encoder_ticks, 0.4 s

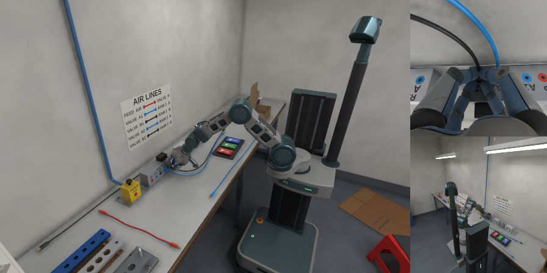R joints 18 56 41 95 11 11 -32, 321 -610 63, -2 -57 -82, 69 -60 40, 11, tips 0 -12 160, 14 0 160, 0 18 157, -18 0 158. Torso joints 552. Base. Camera 1150 93 822, -76 -45 -47, -51 86 -1
2249,2683,2517,3124,2170,2169,1686,11,0,-12,160,14,0,160,0,18,157,-18,0,158,552,0,0,2048

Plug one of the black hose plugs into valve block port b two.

2266,2667,2533,3094,2169,2181,1683,0,0,27,131,-39,0,108,0,18,157,-18,0,159,552,0,0,2048
